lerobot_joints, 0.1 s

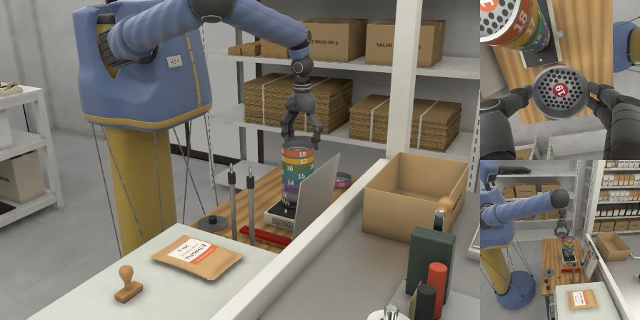R joints 110 18 -113 113 -68 11 17, 662 16 986, 0 0 -100, -97 26 0, 94, tips 0 -59 177, 15 57 178, -15 58 178. Torso joints 719. Base. Camera 1409 -1475 1556, -53 77 -36, 83 55 -4
{"j1.pos": 109.7, "j2.pos": 18.4, "j3.pos": -112.6, "j4.pos": 112.6, "j5.pos": -68.4, "j6.pos": 10.7, "j7.pos": 17.4, "grip.pos": 62, "thumb_x.pos": 0.0, "thumb_y.pos": -59.0, "thumb_z.pos": 176.7, "index_x.pos": 15.2, "index_y.pos": 57.2, "index_z.pos": 178.4, "middle_x.pos": -15.2, "middle_y.pos": 57.9, "middle_z.pos": 178.3, "t1.pos": 718.9, "forward.pos": 0.0, "left.pos": 0.0, "turn_left.pos": 0.0}

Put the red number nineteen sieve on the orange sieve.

{"j1.pos": 113.4, "j2.pos": 20.5, "j3.pos": -111.5, "j4.pos": 111.7, "j5.pos": -70.5, "j6.pos": 15.3, "j7.pos": 14.5, "grip.pos": 52, "thumb_x.pos": 0.0, "thumb_y.pos": -25.5, "thumb_z.pos": 171.9, "index_x.pos": 15.2, "index_y.pos": 30.6, "index_z.pos": 175.4, "middle_x.pos": -15.2, "middle_y.pos": 30.2, "middle_z.pos": 175.4, "t1.pos": 718.5, "forward.pos": 0.0, "left.pos": -0.1, "turn_left.pos": 0.0}
